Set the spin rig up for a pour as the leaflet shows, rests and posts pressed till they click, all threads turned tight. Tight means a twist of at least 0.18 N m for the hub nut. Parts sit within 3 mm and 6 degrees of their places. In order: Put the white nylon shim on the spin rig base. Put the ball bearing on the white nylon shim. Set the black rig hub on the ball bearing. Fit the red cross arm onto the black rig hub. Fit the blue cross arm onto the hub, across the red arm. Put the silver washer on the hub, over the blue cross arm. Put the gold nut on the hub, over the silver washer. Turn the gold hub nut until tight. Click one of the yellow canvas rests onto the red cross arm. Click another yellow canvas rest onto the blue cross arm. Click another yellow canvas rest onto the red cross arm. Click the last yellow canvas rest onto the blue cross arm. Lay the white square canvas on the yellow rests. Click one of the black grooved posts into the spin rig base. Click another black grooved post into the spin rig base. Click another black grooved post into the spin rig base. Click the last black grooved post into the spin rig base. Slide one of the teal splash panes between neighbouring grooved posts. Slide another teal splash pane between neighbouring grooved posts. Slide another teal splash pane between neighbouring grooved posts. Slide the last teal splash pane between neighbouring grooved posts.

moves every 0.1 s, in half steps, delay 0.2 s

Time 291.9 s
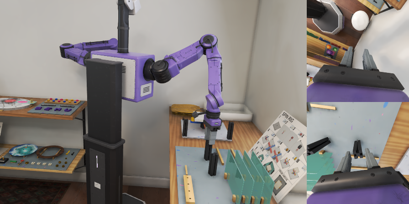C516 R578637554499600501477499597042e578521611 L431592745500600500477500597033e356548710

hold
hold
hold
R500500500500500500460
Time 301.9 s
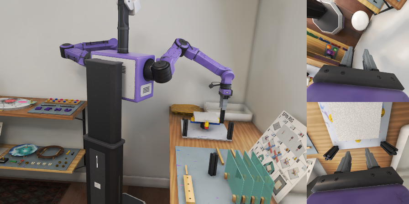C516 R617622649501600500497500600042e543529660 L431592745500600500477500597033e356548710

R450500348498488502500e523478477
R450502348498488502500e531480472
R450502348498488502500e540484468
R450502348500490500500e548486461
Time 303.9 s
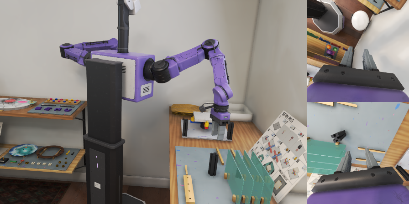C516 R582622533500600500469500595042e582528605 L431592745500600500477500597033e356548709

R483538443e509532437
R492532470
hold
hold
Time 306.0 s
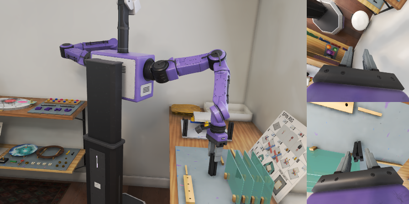C516 R577639519500600500466500594042e585537588 L431592745500600500477500597033e356548710

R500500500500500500460
R500500500500500500463
hold
hold
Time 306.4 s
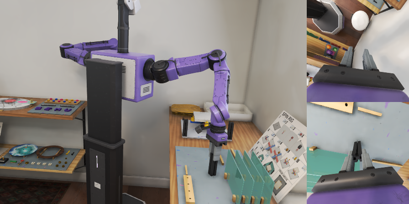C516 R577639519500600500466500594025e585537588 L431592745500600500477500597033e356548710

Re493486490
Re487470479
Re478456469
Re472446461
Re470448460
Re468450458
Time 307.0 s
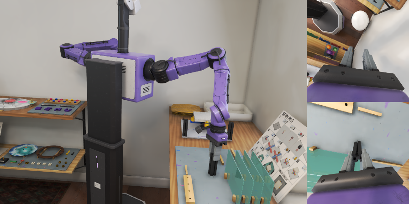C516 R577639519500600500466500594025e584534586 L431592745500600500477500597033e356548710

Re466452458
Re462456456
Re460458456
Re458460456
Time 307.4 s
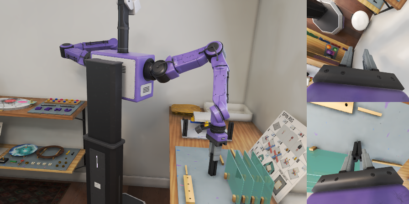C516 R577639519500600500466500594025e578524578 L431592745500600500477500597033e356548710

R498488498e460460464
R500472498e467460484
R500438498e473452513
R500402500
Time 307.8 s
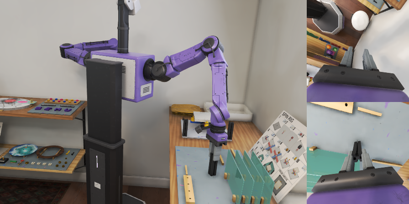C516 R577639519500600500466500594025e572518572 L431592745500600500477500597033e356548710

R500372502
R500356502
R511360515
R530376532500502502500
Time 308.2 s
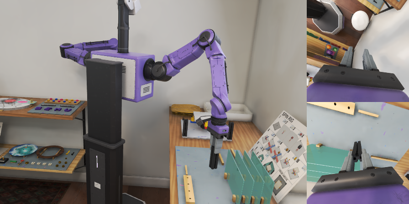C516 R577625519501600500466501594025e567509579 L431592745500600500477500597033e356548710

R553406563502504502500e483466593
R575436590500508502500e491480599
R584464614502508502500e495488600
R587482630502510500500e493494598
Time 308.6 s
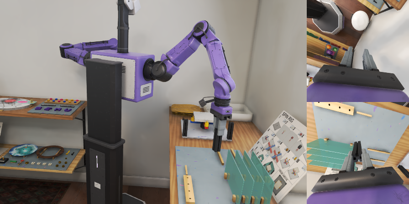C516 R581607524500600499467501594025e563502592 L431592745500600500477500597033e356548710

R581494638502510500500
R578500642502510500500
R568500647502510500500
R562502651502510500500e477504593
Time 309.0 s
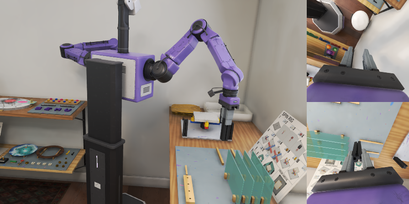C516 R594603543500600499472501596025e562502607 L431592745500600500477500597033e356548710

R554500653502510500500e471506594
R546502656502508500500e465508594
R536502658502508500500
R529502661502510500500
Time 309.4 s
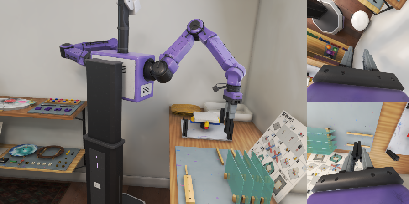C516 R603603565500600499477501597025e558502621 L431592745500600500477500597033e356548710

R519502661502510500500
R513502664502510500500e442510579
R503502664502510500500e438514577
R497502662502510500500
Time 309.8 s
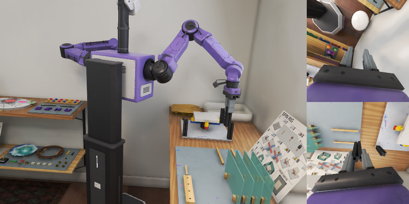C516 R607603589500600499482501598025e550503633 L431592745500600500477500597033e356548710

R487502663502510500500
R478502661502510502500
R470502660502510502500e428504540
R464500658502510502500e433490518
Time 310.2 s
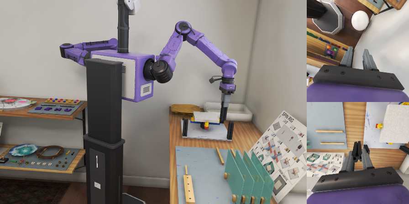C516 R607603610501600499486501599025e542505642 L431592745500600500477500597033e356548710

R456500657502510500500e438478497
R448500655502510500500e447470485
R440500651502510500500e453468478
R432500648502508500500e461472476
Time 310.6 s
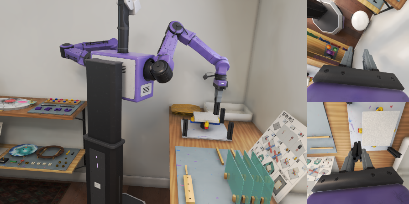C516 R602604633500600499492501600025e531505646 L431592745500600500477500597033e356548710

R423500644502508500500e467474476
R417498643502508500500e473478475
R411498637502510502500e477480477
R403498631502510502500e483484481
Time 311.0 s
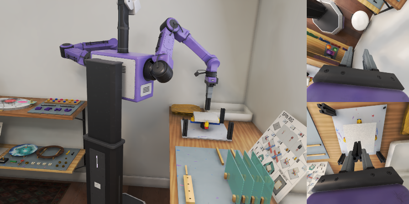C516 R592604655500600499496501600025e524501643 L431592745500600500477500597033e356548710

R396502626502510502500e487488485
R390510620502510500500e493492490
R395530606502508500500e508500500
R406554587502508500500e525510511
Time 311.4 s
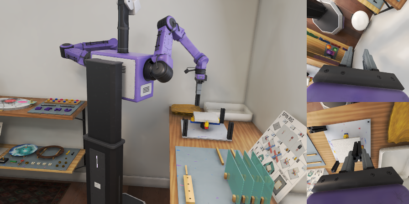C516 R578604675500600499501501600025e521498641 L431592745500600500477500597033e356548710

R431578560e547522520
R458594534e558532527
R481590517502502502500
R492572506
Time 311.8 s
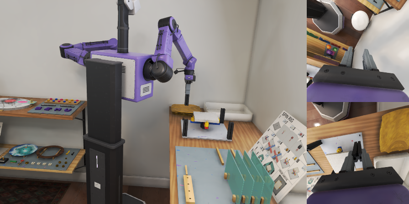C516 R562612689501600499506501600025e525500643 L431592745500600500477500597033e356548709

R498546502
R498524498
R498510498
hold
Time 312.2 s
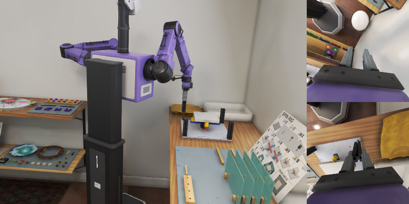C516 R561623691500600500507500600025e529504646 L431592745500600500477500597033e356548710

hold
hold
hold
hold
R502512500
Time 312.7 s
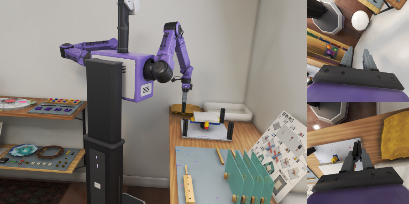C516 R561624691500600500507500600025e530504647 L431592745500600500477500597033e356548710

R504526500
R504542500
R502552500
R502546502
R500538500
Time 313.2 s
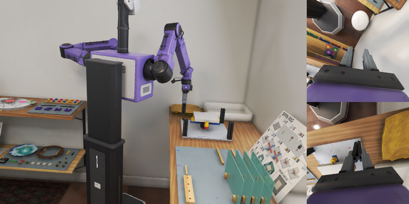C516 R561627691500600500506500600025e531507649 L431592745500600500477500597033e356548709

R500528500
R500522498
R500518498
R500516500
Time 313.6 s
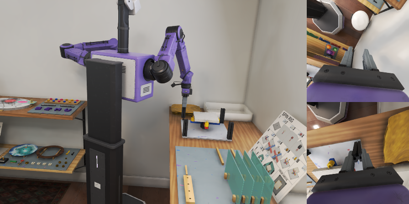C516 R561633691500600500507500600025e533510651 L431592745500600500477500597033e356548710

R500510500
hold
hold
hold
